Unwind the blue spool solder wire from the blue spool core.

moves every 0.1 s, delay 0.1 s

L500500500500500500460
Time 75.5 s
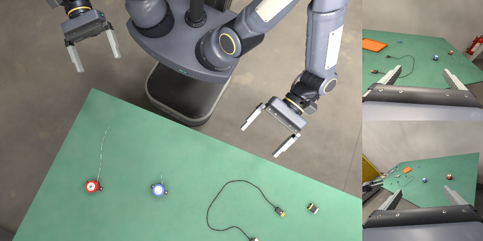C579 R442653319531532411407528477110e441594436 L555673267438537431423488563110e566587345

L495502500501502499460
L487505498503506496460
L479509497505510494500
L474512496506513492460
L470515495507514491460
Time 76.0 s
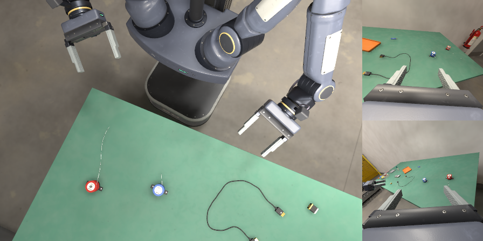C579 R442653319531532411407528477110e441594436 L549676266434544439429489569076e567587344

R500499501 L468516494507514490469
L465517494507513489500
L461518493506513488500
L457520491505511488500
L455521489505508489500
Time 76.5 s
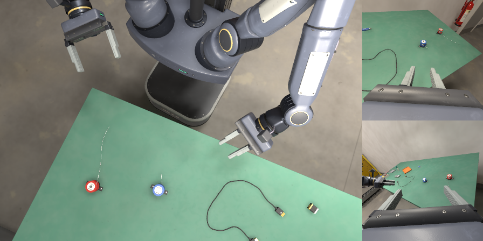C579 R442653319531532411407528477110e441594436 L531685262432563463446492584039e571589338

L453521487504503490500
L452521486502497492500
L453520485500491494500
L455520485499486496500
L457518485499483498500
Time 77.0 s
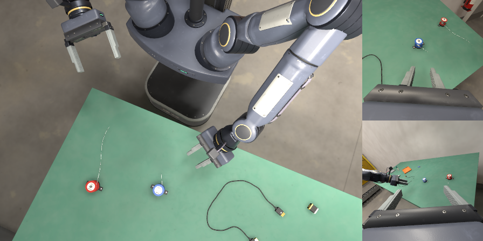C579 R442653319531532411407528477110e441594436 L507697254443574464443496582039e572595320

L462516486498482499500
L466515487498481499500e479517464
L470514489498481500500e476517467
L476510492498484500500e477515474
L482508494498488500500e480513479
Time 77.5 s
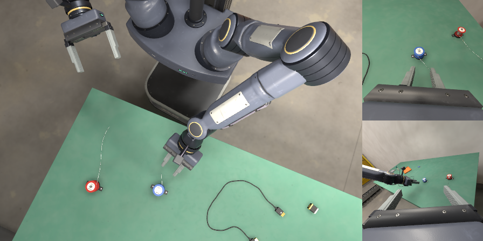C579 R442653318531532411407528477110e441594436 L488705247459574447420499560039e562603302

L490504496498492500500
hold
hold
hold
hold
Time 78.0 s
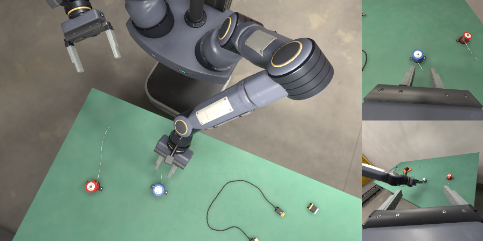C579 R442653319531532411407528477110e441594436 L484707246464573442415500552039e556606296

hold
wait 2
L499508498
L497517495500501500500
L495521493
L495519494
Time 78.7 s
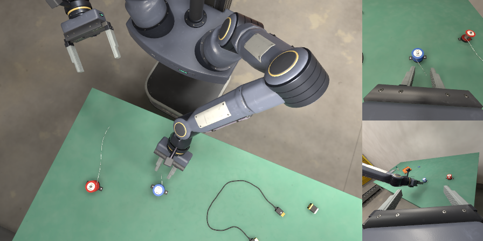C579 R442653318531532411407528477110e441594436 L483711244464573442415500553039e555609292

L497516496
L498511497
L498505498
hold
hold
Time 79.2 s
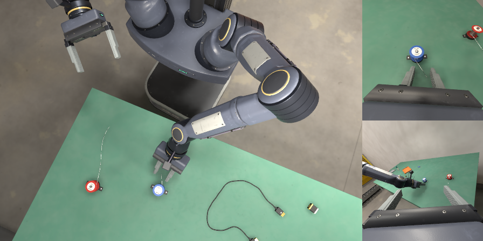C579 R442653319531532411407528477110e441594436 L482718242464573442415500553039e554616286

L501499501
L501499501500500500461
hold
hold
hold
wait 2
